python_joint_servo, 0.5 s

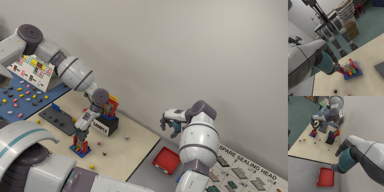R joints 80 72 -63 92 114 -75 -58, 636 -433 330, 1 0 -100, 27 96 0, 21, tips 21 29 153, 22 87 155, 9 54 93. L joints 103 18 -118 97 -49 73 62, 467 -42 133, -7 -7 -100, 100 2 -7, 0, tips 21 -42 153, 24 -70 155, 8 -55 81. Torso joints 547. Base. Camera -224 -643 1274, 69 30 -66, 53 -83 17
right.servo_j([1.401, 1.256, -1.107, 1.614, 1.996, -1.307, -1.014])
right.gripper.move(0.021)
right.move_thumb(0.021, 0.029, 0.153)
right.move_index(0.022, 0.087, 0.155)
right.move_middle(0.009, 0.054, 0.093)
left.servo_j([1.801, 0.315, -2.059, 1.687, -0.853, 1.276, 1.075])
left.gripper.move(0.000)
left.move_thumb(0.021, -0.042, 0.153)
left.move_index(0.024, -0.070, 0.155)
left.move_middle(0.008, -0.055, 0.081)
torso.move(0.547)
base.move(0.000, 0.000, 0.000)

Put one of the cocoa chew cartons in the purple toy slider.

left.servo_j([1.762, 0.303, -2.079, 1.656, -0.873, 1.252, 1.058])
left.move_thumb(0.022, -0.049, 0.151)
left.move_index(0.025, -0.063, 0.153)
